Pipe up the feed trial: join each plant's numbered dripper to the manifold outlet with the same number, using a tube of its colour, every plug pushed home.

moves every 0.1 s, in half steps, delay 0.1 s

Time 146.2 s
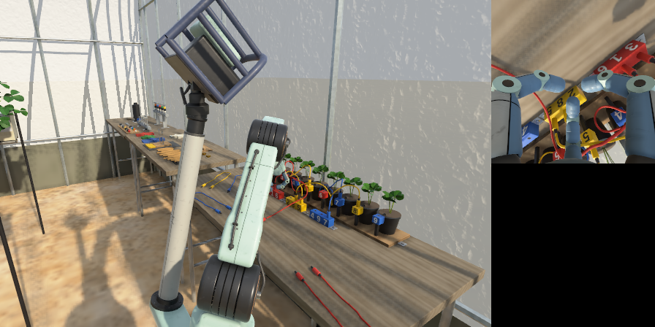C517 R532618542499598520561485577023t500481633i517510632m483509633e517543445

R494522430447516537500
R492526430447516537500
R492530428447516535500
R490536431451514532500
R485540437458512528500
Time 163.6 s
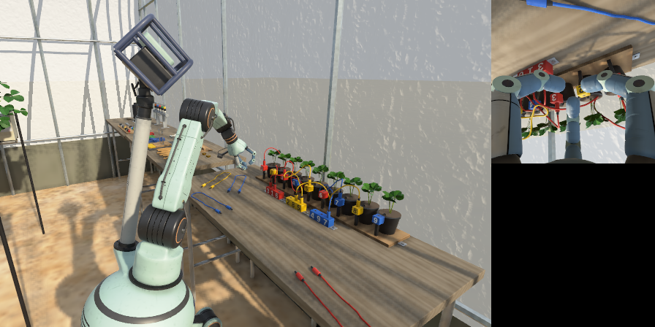C517 R504609591546588514534469589022t500481633i517510633m484510632e462534500

R458528431451458512500
R458528433453458512500
R460526433453460512500
R460526433453460512500
R460528433453460512500
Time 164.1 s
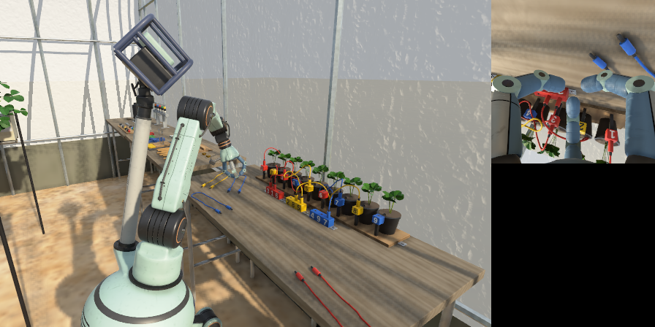C517 R493616572535593490497512599022t500481633i517510633m484510632e461532497

R458528433451460512500
R458530431451460512500
R462534431453460510500
R468538432459462510500
R476542436463468509500
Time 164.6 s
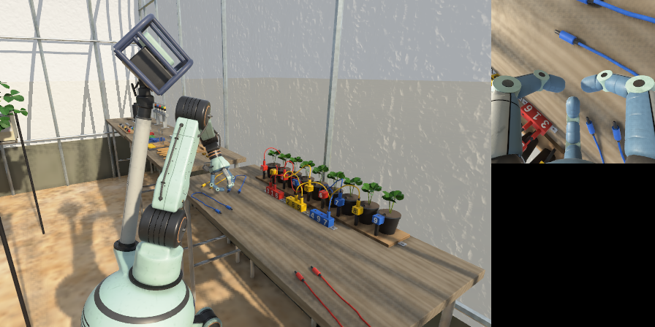C517 R482624553535586463458549576022t500481633i517510633m484509632e459532498

R492538455476482506500
R504528476492494503500
R505516490
R502504498500500500500
hold
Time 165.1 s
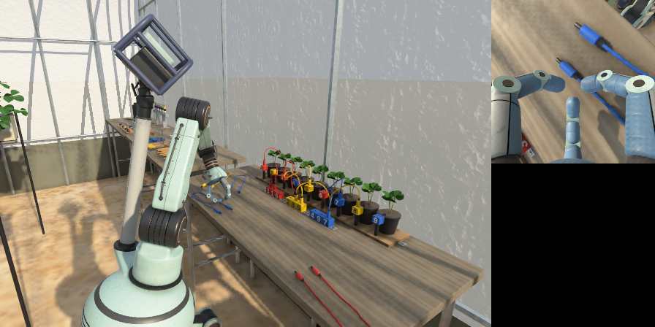C517 R480632544537582456448557563022t500481633i517510633m484509632e459532499

hold
R500502498
R502504496
R504506496
R504506496500502500500
R503506494
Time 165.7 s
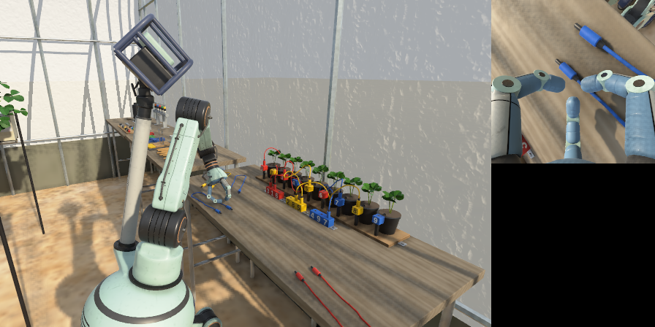C517 R481632543537582456448557563022t500481633i517510633m484509632e459532499

R503506494
R505506494
R505508494
R503508494500502500500
R501506494
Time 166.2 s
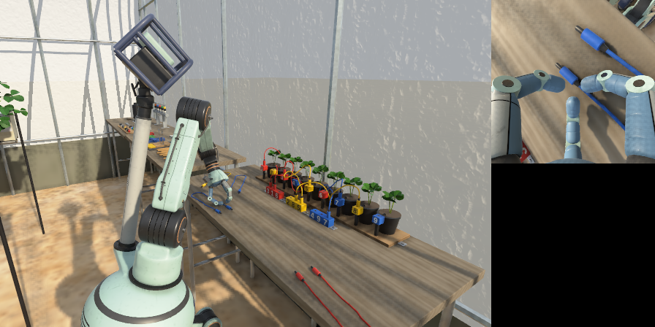C517 R482634541536582455448558563022t500481633i517510633m484509632e460532499

R503506494
R503506494
R504508496
R502508498
R500510500
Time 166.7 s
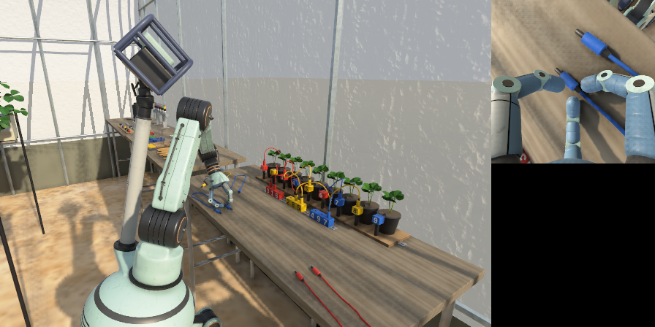C517 R483636540536582455449557564022t500481633i517510633m484509632e460533499

R500512500
R500500500
hold
hold
hold
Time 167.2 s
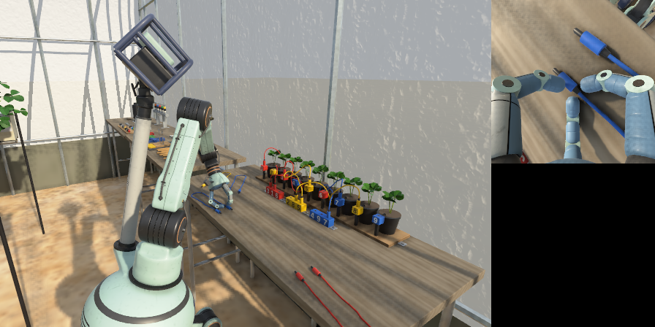C517 R483637540536582455449557564022t500481633i516509633m484509632e460533499

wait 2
Rt500504500i497498500m503499501
R500502500t500505500i496498500m504498500
R500504500t500505500i495498500m504498500
R500504500t500504500i495498500m505498500
Rt500504500i495498500m504498500
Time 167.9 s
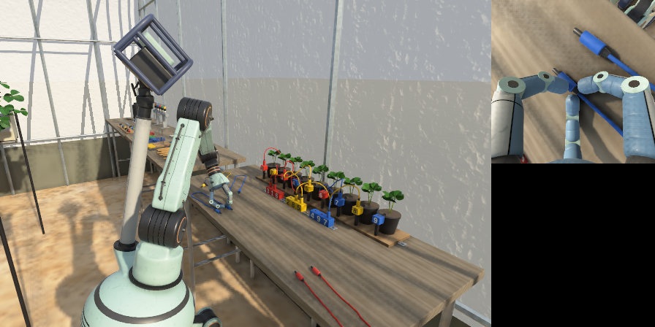C517 R483637540536582455449557564013t500485633i513507633m487507632e460533499

R500504500t500499500i495498500m505498500
Ri496497500m505498500
R500502500i496497500m501500500
R500494500t500502499i498499498m502499498
R502484498t500505498i495498496m505498496
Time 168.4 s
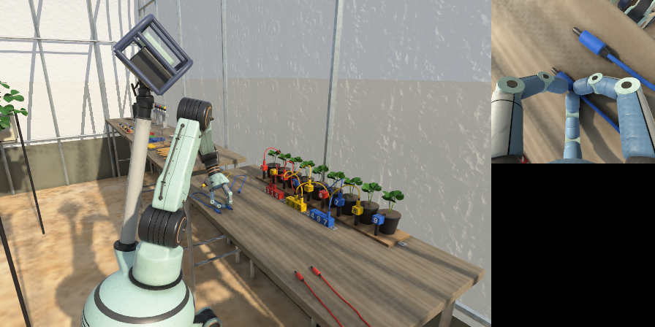C517 R483637540536582455449558564008t500485633i508504634m490505633e460533500

R500476500t500505497i495498495m506497495
R500474500t500505498i494497496m507497496
R500474500
R500474500i494497495
R500484500i493497495
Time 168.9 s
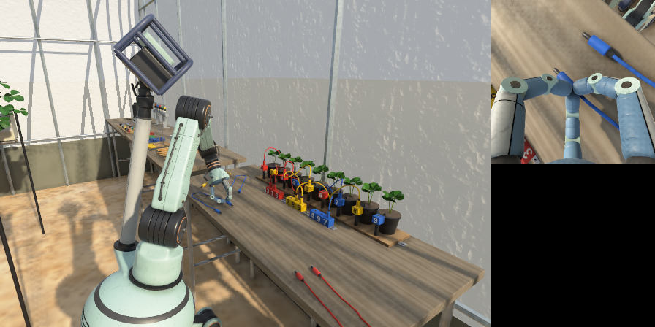C517 R483631540536582455449557564004t500489631i509504633m491505633e460531496

Rm507497495
R500500500
hold
R502498500500502502500t500503499i491496494m509496494
R513488493506504501500t500506496i487494490m513493490
R531476483514508503500t500507496i486493489
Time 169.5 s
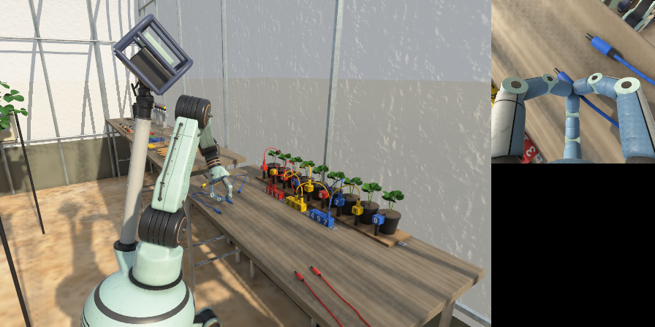C517 R483629540535582455449557565004t500490631i509504633m491505633e460531495

R555470467527516506500t500506497m514493489
R576472455537522507500t500506497i485494488m515494489
R588476448541526507500m516493488
R590478446541526507500t500507496i483493486m516493487
R590478446543526508500t500508496i482492486m517492486
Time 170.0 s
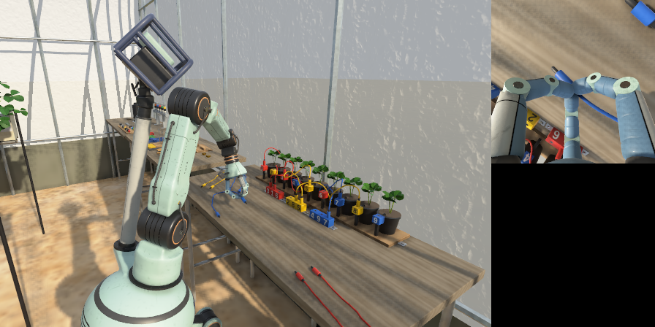C517 R501622529524594477461531586001t500492629i508502633m491503633e461523474

R590478446543526508500t500508495i482492485m518492485
R590480446543526506500t500509495i481491484m519492484
R590482448541526507500t500510494i480491483m519491483
R588482450541524507500t500510493i479490482m520491482
R586482454541524507500t500511493i479490481m521490481
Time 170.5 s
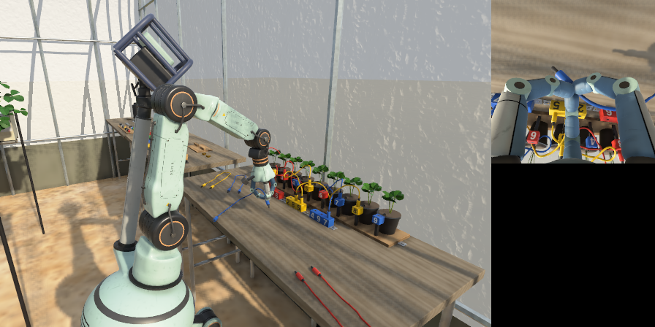C517 R525617516515598512483491598001t500493630i508503634m491503634e453520461

R591484460541526507500t500511492i478489479m522489480
R597486466543528506500
R598488475543526506500t500512491i477489478m523489478
R599488481543526506500i476488477m523489477
R599492487543526506500t500513490i476488476m524488476
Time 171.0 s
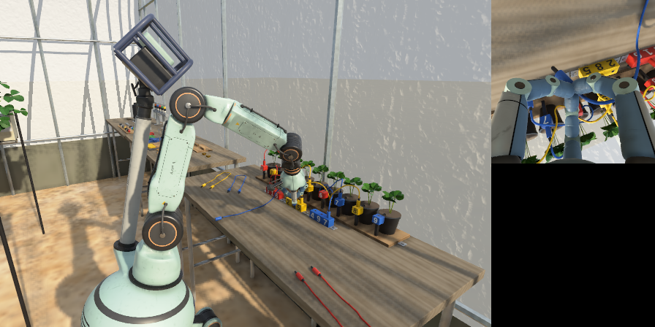C517 R551613507515588546508453588000t500493630i508503634m492503634e461522466

R600498493543526506500i475488475
R588512498537524505500t500514489i475488474m525488475
R569526504528518504500i474487474m525487474
R541532509518510502500t500515488i474487472m526487473
R515530511
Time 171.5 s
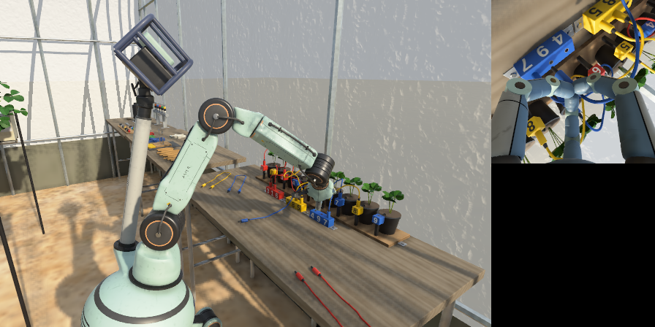C517 R574615506523570568526428565000t500493630i508503634m492503634e482530465

R503516508502502500500i473487471m527487472
R498506502
hold
hold
hold
